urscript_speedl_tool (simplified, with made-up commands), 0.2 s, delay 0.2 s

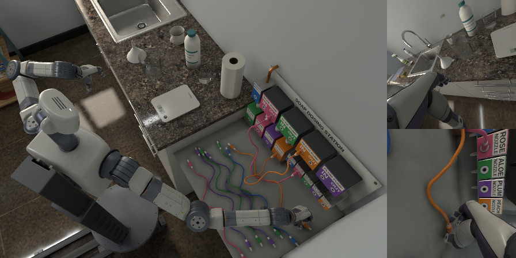R 445 1359 276, 49 77 -42, 65 0 76, 16, tips 15 25 125, 15 68 125, 7 44 74, -10 40 66, -22 39 60. L -526 1104 904, 0 100 0, -47 0 -88, 96, tips 15 12 123, 21 -106 124, 4 -106 125, -13 -107 122, -28 -104 102. Base. Camera 1375, -4 87 50, 100 4 0

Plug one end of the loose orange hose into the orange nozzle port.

right: speedl(in_tool([0.002, 0.000, 0.002, 0.00, 0.00, 0.00]), a=5)
right: rq_move(239)
right: set_thumb([0.000, 0.009, 0.000])
right: set_index([0.002, -0.016, -0.002])
right: set_middle([0.000, 0.000, 0.000])
right: set_ring([0.000, 0.000, 0.000])
right: set_little([0.000, 0.000, 0.000])
left: speedl(in_tool([0.000, 0.000, 0.000, 0.00, 0.00, 0.00]), a=5)
left: rq_move(0)
left: set_thumb([0.000, 0.000, 0.000])
left: set_index([0.000, 0.000, 0.000])
left: set_middle([0.000, 0.000, 0.000])
left: set_ring([0.000, 0.000, 0.000])
left: set_little([0.000, 0.000, 0.000])
set_base([0.000, 0.000, 0.00])
